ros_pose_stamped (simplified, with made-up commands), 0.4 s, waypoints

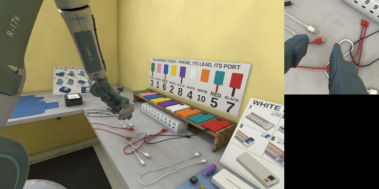R 304 477 121, 50 43 -75, 64 -77 -1, 40. Base. Camera 235 -168 426, 20 94 -28, 98 -19 4
pose: {position: {x: 0.3040, y: 0.4765, z: 0.1206}, orientation: {x: -0.881, y: -0.318, z: -0.328, w: 0.125}}
gripper: {position: 0.0399}
base: {forward: 0.0000, left: 0.0000, turn_left: 0.000}

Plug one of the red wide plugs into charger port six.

pose: {position: {x: 0.2901, y: 0.5228, z: 0.1040}, orientation: {x: -0.859, y: -0.155, z: -0.487, w: 0.015}}
